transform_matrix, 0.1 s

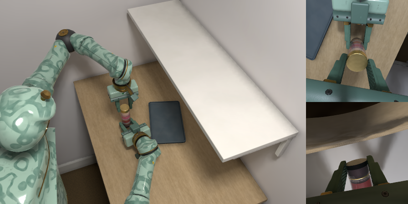R 433 284 46, -27 93 -26, -96 -27 1, 39. L 431 285 150, 0 1 -100, -99 -12 0, 39. Base. Camera 348 -500 1033, 17 65 -74, 97 -24 1
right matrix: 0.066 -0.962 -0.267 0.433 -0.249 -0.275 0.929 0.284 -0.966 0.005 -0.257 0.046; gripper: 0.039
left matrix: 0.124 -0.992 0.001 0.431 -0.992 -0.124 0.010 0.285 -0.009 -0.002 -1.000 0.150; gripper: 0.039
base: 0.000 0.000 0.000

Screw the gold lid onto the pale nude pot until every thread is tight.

right matrix: 0.067 -0.961 -0.269 0.433 -0.243 -0.277 0.930 0.283 -0.968 0.003 -0.252 0.046; gripper: 0.033
left matrix: -0.340 -0.940 -0.003 0.431 -0.940 0.340 0.012 0.287 -0.010 0.007 -1.000 0.149; gripper: 0.036
